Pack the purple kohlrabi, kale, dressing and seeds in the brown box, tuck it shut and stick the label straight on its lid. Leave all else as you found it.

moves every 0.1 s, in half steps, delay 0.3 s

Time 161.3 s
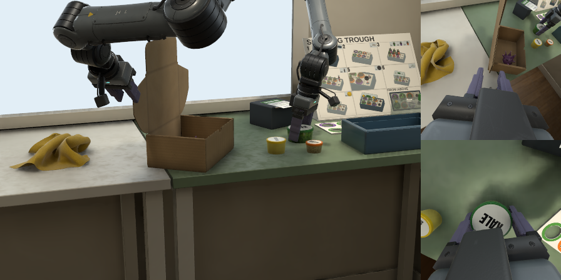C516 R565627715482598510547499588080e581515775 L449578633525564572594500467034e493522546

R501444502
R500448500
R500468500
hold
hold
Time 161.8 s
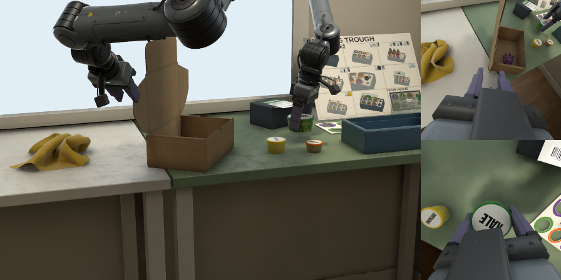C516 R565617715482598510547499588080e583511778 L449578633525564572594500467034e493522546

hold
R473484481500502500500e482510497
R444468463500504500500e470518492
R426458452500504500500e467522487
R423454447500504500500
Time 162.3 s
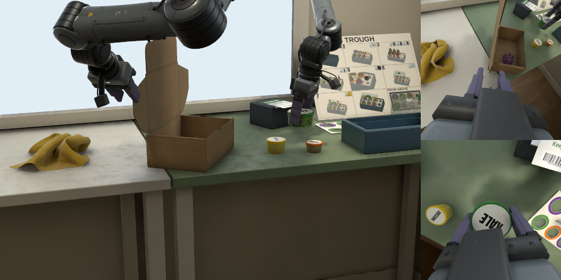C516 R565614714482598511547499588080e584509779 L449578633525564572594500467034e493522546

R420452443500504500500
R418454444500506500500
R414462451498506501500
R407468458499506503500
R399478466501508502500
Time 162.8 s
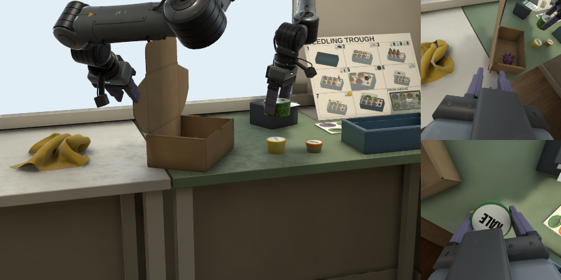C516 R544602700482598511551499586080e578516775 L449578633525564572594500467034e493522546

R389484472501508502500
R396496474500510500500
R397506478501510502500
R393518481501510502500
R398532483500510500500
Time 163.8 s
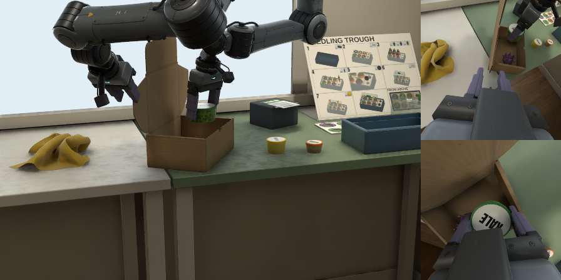C516 R490604685485598514564499576079e572545731 L449578633525564572594500467034e493522546

R486564494
R495552497
R500538500499500503512
R500520500
R501508502500500500500
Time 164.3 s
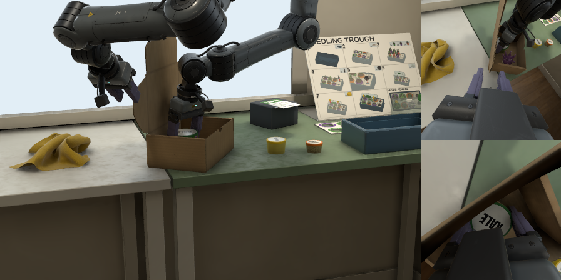C516 R479622682485598515567499574079e564548716 L449578633525564572594500467034e493522546

hold
hold
hold
hold
hold
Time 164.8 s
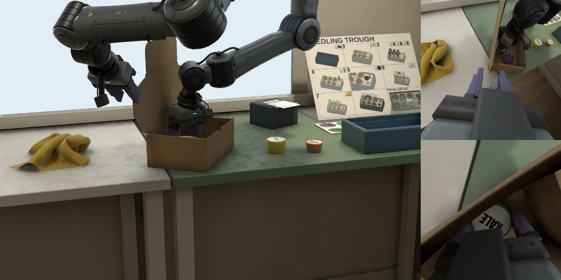C516 R479626683485598514567500574080e564548714 L449578633525564572594500467034e493522546

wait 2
R505472494
R508442493500500500490
R508420500
R513410507
R535418510499498496500
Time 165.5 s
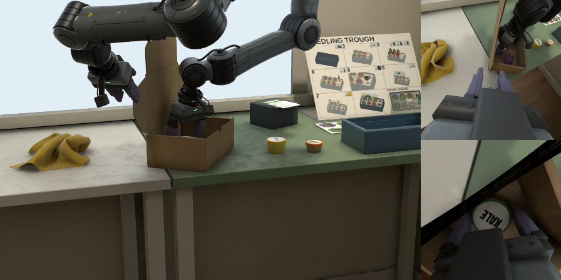C516 R479621682485598514567500574091e565548715 L449578633525564572594500467034e493522546

R562434510496496495500
R585458505495496491500
R599478501495496489500
R604492499495496491500
R605502501496496493500
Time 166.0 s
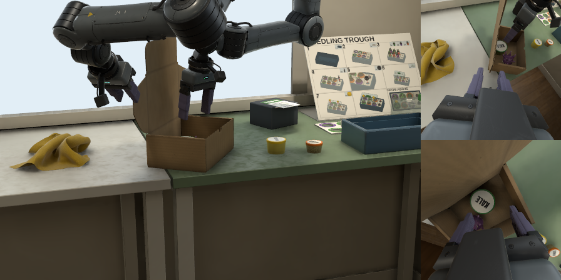C516 R490600684486598512566500575081e569546727 L449578633525564572594500467034e493522546

R602512499496496493500
R602522499
R602526499499500496500
R599528503498500494500
R592536501
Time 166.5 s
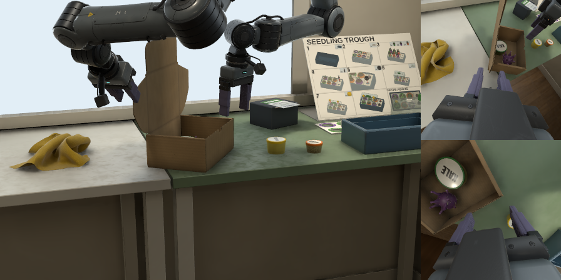C516 R518600684493600507563499578081e586542738 L449578633525564572594500467034e493522546

R582546500499500496500
R552550500
R527546498
R508528500
hold
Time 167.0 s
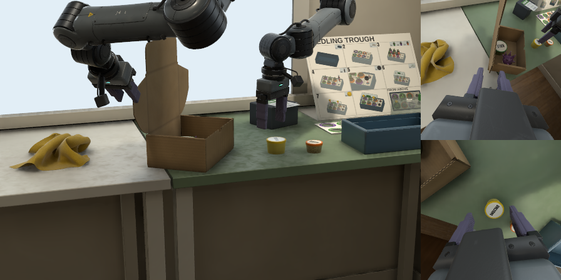C516 R543611684497600506563497578081e598535747 L449578633525564572594500467034e493522546

hold
hold
R499524503
R499548504498500501482
R503552503
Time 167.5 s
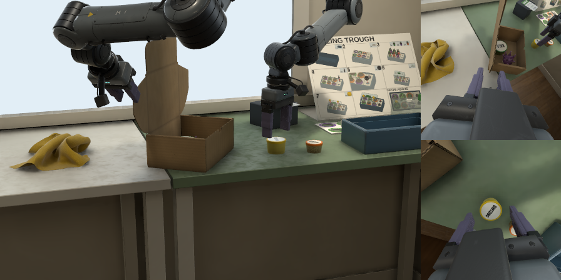C516 R545616684497600506563497578081e602534744 L449578633525564572594500467034e493522546

R503544503500500500500
R499526503
hold
R500500500
R500500500500500500460
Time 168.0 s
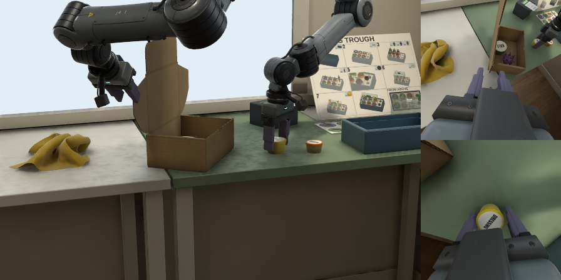C516 R545627685497600506563498578063e607536737 L449578633525564572594500467034e493522546

R500500500500500500460
R500500500500500500490
R500500500500500500490
R500496500500500500490
R498476501
R498454501
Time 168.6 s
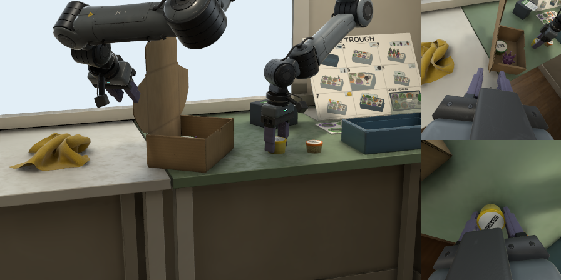C516 R545627685497600505563498578054e607536736 L449578633525564572594500467034e493522546

R501444502
R500448500
R500468500
hold
hold
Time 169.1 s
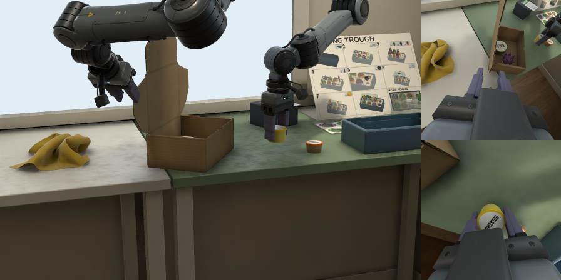C516 R545617685496600505563498578054e606534741 L449578633525564572594500467034e493522546

hold
R471480501
R440460504500498500500
R420450506500496500500
R416446505
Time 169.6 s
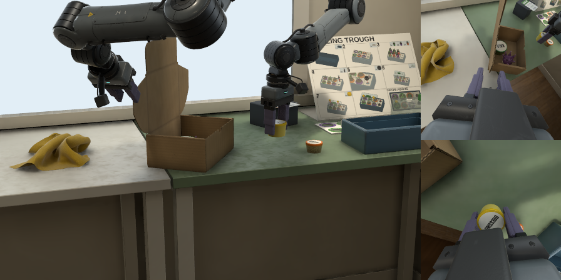C516 R544614685497600506563498578054e604534744 L449578633525564572594500467034e493522546

R411446505500498500500
R407452504500496500500 L498500501
R403472503500494500500
R399494500500492500500
R412528494500490500500
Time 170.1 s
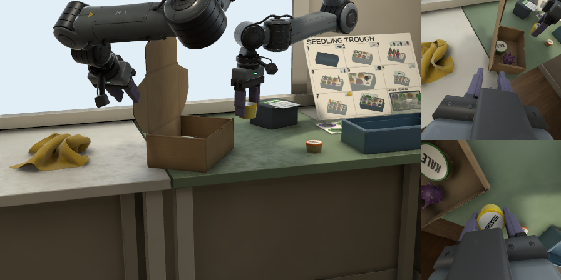C516 R522600686496600505561498579054e596540737 L449578633525564572594500467034e493522546

R432558490501488502500
R461578489501492502500
R486584490501496502500
R502576493
R506564498
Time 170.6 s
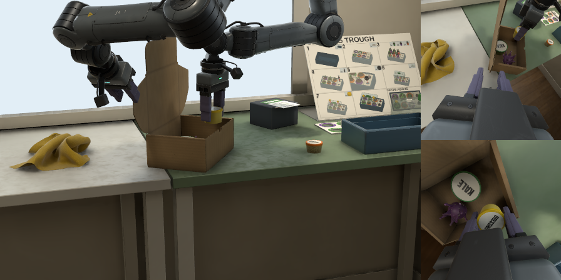C516 R499606685496600505554498584054e583547721 L449578633525564572594500467034e493522546

R504550501500500500500
R504538501500500500514
R502520499
hold
R500500500
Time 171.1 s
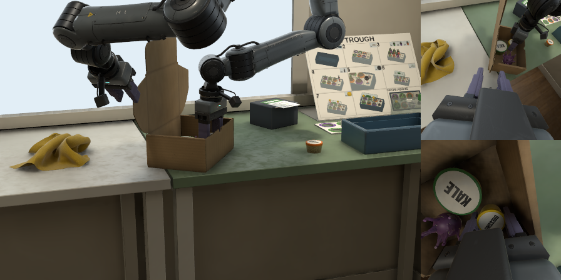C516 R498624684496600505553498585054e582548713 L449578633525564572594500467034e493522546

hold
hold
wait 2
R502472499
R501440497500500500506
R498418501
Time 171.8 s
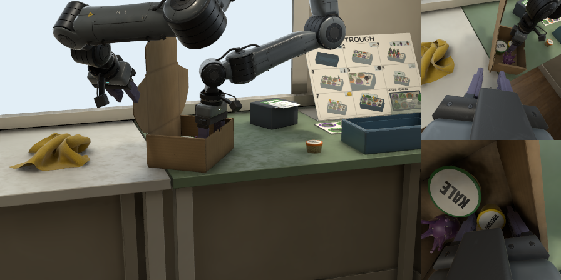C516 R499626684496600505553498585068e582548712 L449578633525564572594500467034e493522546

R501408502
R525416499500502500500
R556434493500504500500
R584458488499506503500
R596476487499508503500
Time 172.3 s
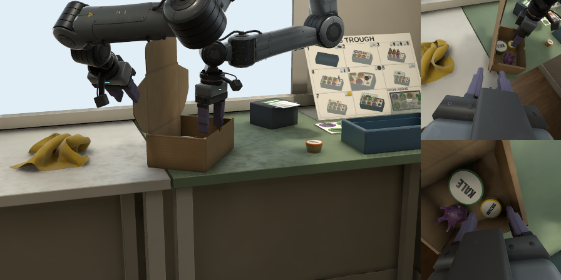C516 R499609684496600505553498585070e582547719 L449578633525564572594500467034e493522546

R603492487500508500500
R602502491501508502500
R602512498501508502500
R599520503501508502500
R599526503501508502500
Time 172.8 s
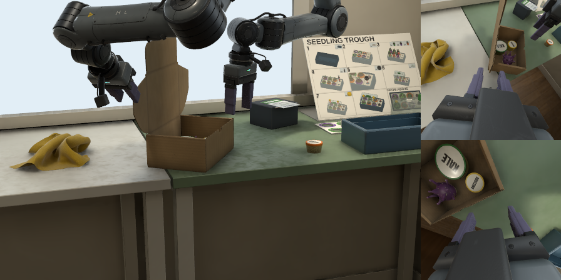C516 R521598681494600505558500582074e589541739 L449578633525564572594500467034e493522546

R598528505500508500500
R592528505500506500500
R587526502500506500500
R583532505500506500500
R586542507500506500500
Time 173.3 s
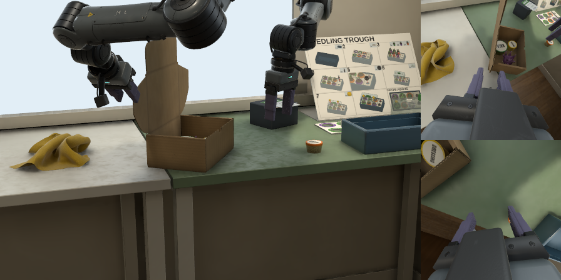C516 R548604681492599506564500577074e581530760 L449578633525564572594500467034e493522546

R567550506500504500500
R537550505502502499500
R518536505
hold
R501502502
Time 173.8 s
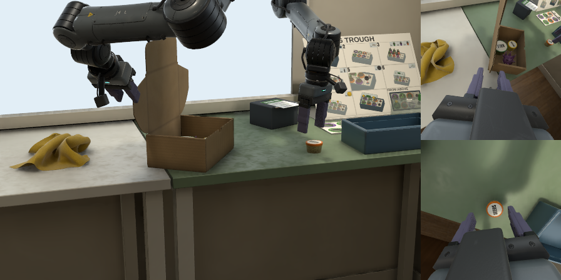C516 R570614683491599507568501573074e562530760 L449578633525564572594500467034e493522546

hold
hold
R496510501
R494528502500500500482e521500502
R497540503
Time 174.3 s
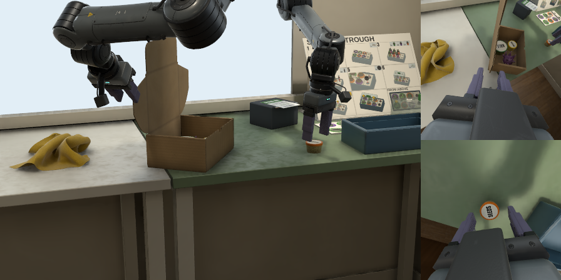C516 R573619684492599508568500573074e566531760 L449578633525564572594500467034e493522546

R495540504
R499528503
hold
hold
R500500500498500501460
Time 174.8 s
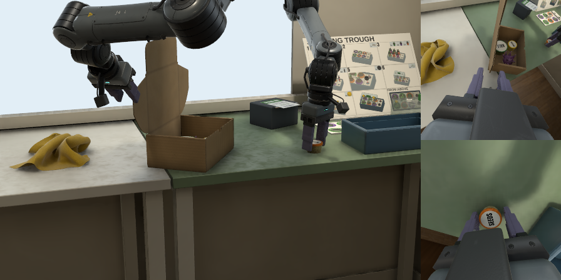C516 R572627684492599508568499573056e571531759 L449578633525564572594500467034e493522546

R500500500500500500460
R500500500500500500460
R500500500500500500490
R501500502500500500490
R500484500500500500490
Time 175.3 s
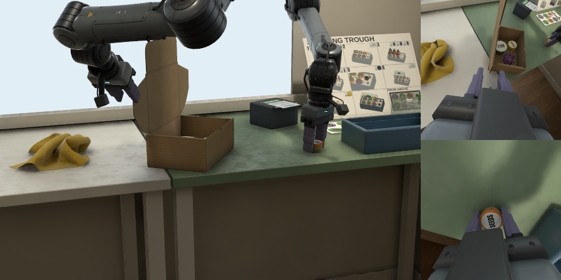C516 R571628685492599508568500573046e572531759 L449578633525564572594500467034e493522546

R499462498
R497448499
R500444500
R500458500
R500484500
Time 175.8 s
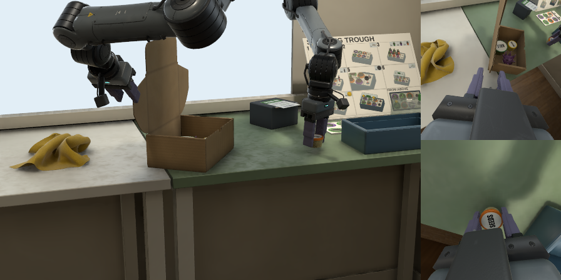C516 R572622684492599508568500573046e571531760 L449578633525564572594500467034e493522546

hold
R502500499
hold
hold
R480492498
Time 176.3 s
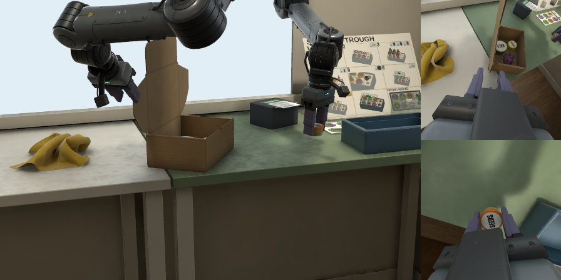C516 R572616684492599508568500573046e564529761 L449578633525564572594500467034e493522546

R448480493
R424468490
R412462492
R403462492
R398464494
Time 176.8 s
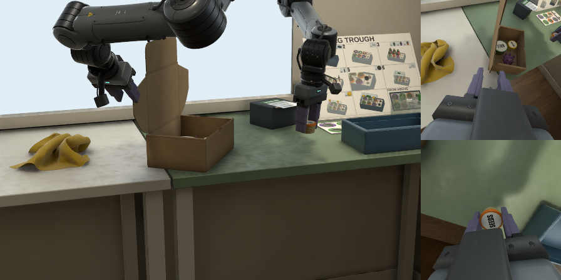C516 R564612683492599508568500573046e567529762 L449578633525564572594500467034e493522546

R394468495
R390470497
R388474497
R388476497
R388482497
